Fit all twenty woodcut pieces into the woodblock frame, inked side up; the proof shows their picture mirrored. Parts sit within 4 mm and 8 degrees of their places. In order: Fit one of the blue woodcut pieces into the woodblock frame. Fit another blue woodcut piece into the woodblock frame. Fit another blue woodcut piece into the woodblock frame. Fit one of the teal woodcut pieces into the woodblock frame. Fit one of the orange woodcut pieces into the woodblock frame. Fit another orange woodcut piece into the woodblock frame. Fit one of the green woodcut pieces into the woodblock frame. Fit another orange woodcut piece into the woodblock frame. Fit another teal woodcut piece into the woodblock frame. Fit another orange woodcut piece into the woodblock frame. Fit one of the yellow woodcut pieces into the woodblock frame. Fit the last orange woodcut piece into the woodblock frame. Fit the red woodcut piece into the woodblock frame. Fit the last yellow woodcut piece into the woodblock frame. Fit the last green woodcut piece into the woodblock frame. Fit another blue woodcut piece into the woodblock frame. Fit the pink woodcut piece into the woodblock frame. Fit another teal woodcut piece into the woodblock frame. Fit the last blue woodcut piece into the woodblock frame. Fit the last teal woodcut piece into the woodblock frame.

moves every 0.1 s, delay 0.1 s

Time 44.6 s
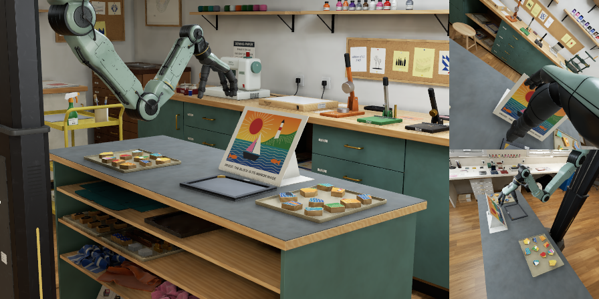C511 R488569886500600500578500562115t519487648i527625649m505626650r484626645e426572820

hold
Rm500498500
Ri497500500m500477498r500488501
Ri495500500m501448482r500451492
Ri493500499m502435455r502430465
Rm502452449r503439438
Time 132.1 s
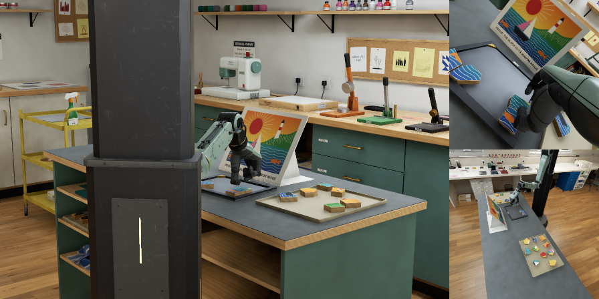C511 R514636794497600502555500583020t522528629i523584631m508552590r487548580e467603691

Re504518507
Re504517507
R500500500e503515507
Re503512506
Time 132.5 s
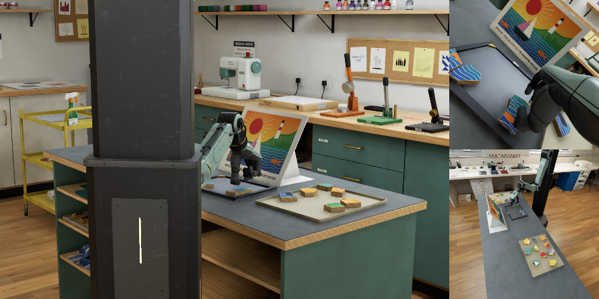C511 R514636794497600502555500583020t522528629i523584631m508552590r487548580e468611694

Re503509505
R500501500
hold
hold
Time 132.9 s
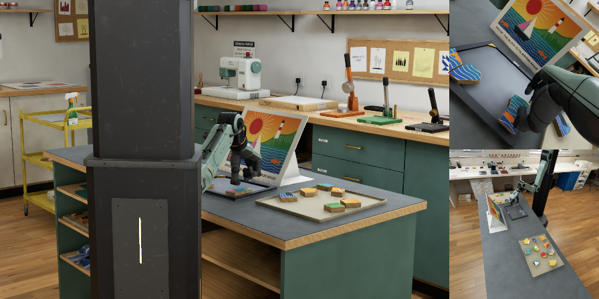C511 R514636794497600502555500583020t522528629i523584631m508552590r487548580e469615695

hold
R502492500500503501500
R505484500500506501500t500497500i500504500
R510484500501511501500t499493501i499507501
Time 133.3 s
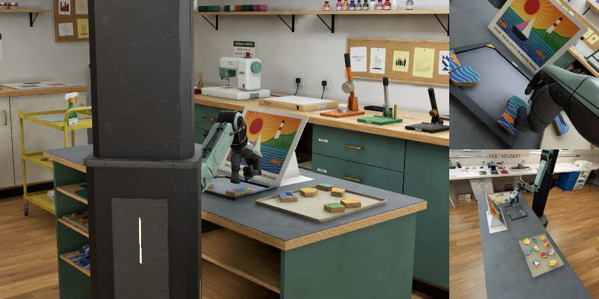C511 R514634794496600502558500582020t522528629i523584631m508552590r487548580e469615696

R514489499502516502500t498492504i498508504
R519492498503522503500
R523495498503527502500t499497503
R524499497503529502500
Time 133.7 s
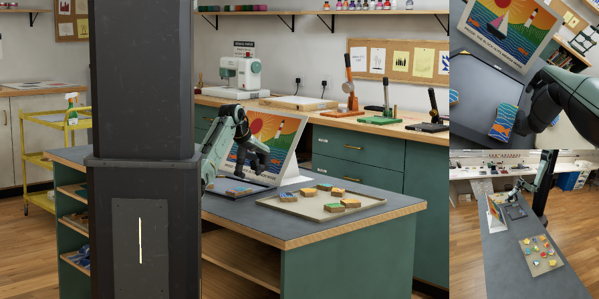C511 R522629794494600507578500562033t520520633i521592634m508552590r487548580e471614700

R524500498503529502500
R524500498504529501500
R523500497504529500500
R523500498504529500500
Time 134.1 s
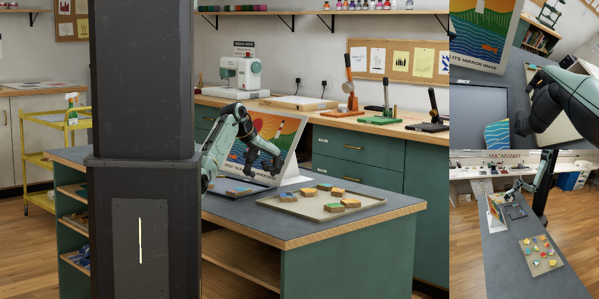C511 R532629793496599515597501522034t520519634i521592635m508552590r487548580e473612704

R523501498504529500500
R523500498504529499500
R523500498503530498500
R523500499503530498500
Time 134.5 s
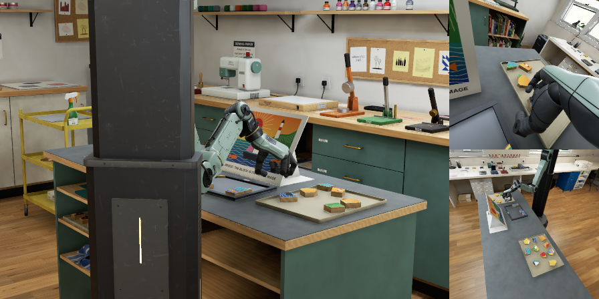C511 R543629793504597522597501478034t520519634i521592635m508552590r487548580e476609711

R522500499503529498500
R522500499503528497500
R523500499503529497500
R523500499503529497500
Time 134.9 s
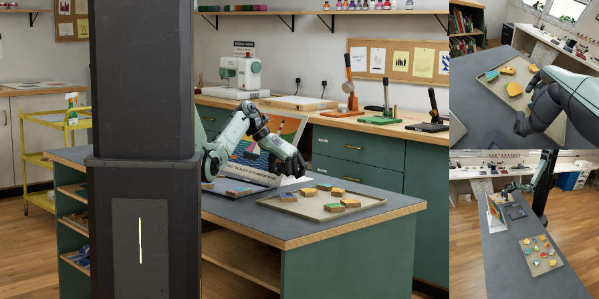C511 R554629793517596523578500438034t520519634i521592635m508552590r487548580e481603721

R522501499503529496500
R521503500502527496500
R519504500501525497500
R517507500501522497500
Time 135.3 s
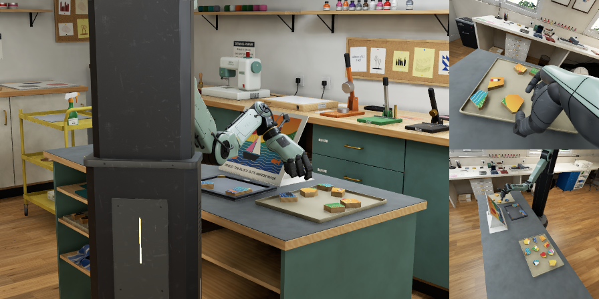C511 R564630792531594516545500411034t520519634i521592635m508552590r487548580e488592732

R515511501501518497500
R511513500501514498500
R507511500501509499500
R504508500500505500500
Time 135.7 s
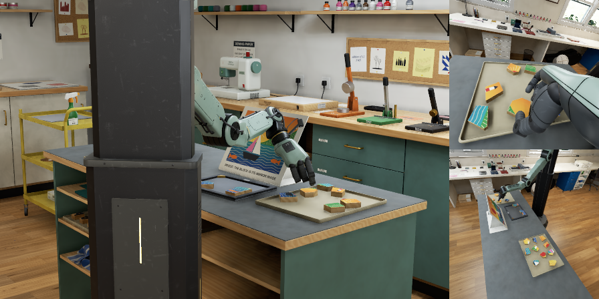C511 R570635792538592508520500402034t520519634i521592635m508552590r487548580e496580741

R502503500500502500500
R500500500
hold
hold
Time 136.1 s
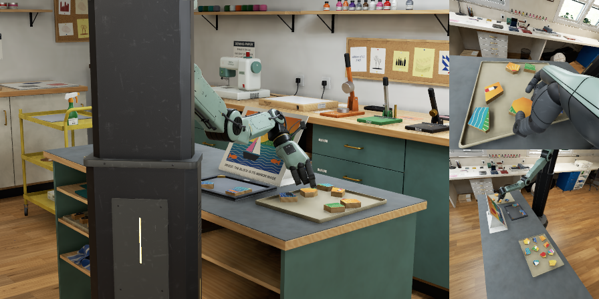C511 R571636792538592507517500402034t520519634i521592635m508552590r487548580e497576743

hold
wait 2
R500505500
R500510500
R500511500
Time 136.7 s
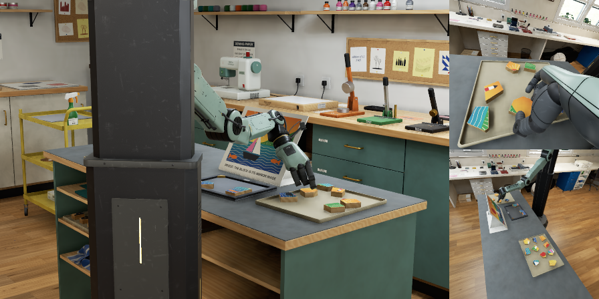C511 R571638792538592507518500402034t520519634i521592635m508552590r487548580e497576743

R500510500
R500508500e501501501
R500505500
hold
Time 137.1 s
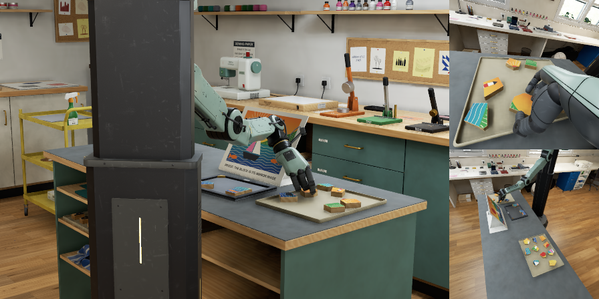C511 R571642792538592507518500402034t520519634i521592635m508552590r487548580e498576744

hold
Rt501502496i500498497
Rt502506495i501495496
hold
Ri501496498
Rt499498502i500501500
